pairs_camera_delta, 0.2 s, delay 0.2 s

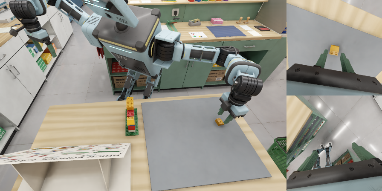R -536 -242 773, 0 68 73, -87 -36 33, 110. L 391 105 676, -1 68 73, 19 72 -67, 41. Base. Camera 625, 0 -68 -73

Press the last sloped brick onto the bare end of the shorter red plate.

L: position x=-3 y=+15 z=+15 rotation rx=+0.0 ry=-0.3 rz=-0.4 | base forward=+0 left=+0 turn_left=+0.0
